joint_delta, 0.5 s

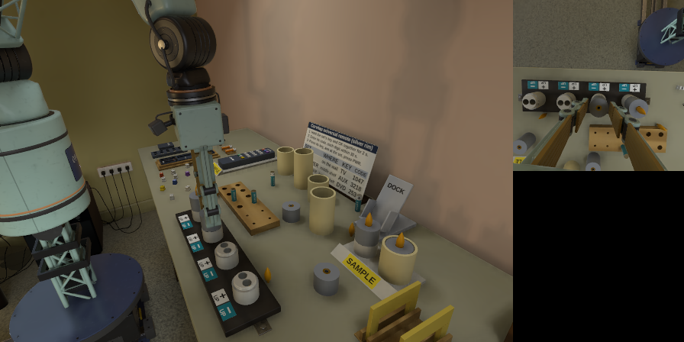R joints 55 46 110 0 24 -48, 452 -596 91, 0 0 -100, 11 99 0, 54. Torso joints 154. Base. Camera 324 -1138 430, 38 82 -42, 89 -44 -6

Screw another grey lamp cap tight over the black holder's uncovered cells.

R500500500500500502489 B500500500
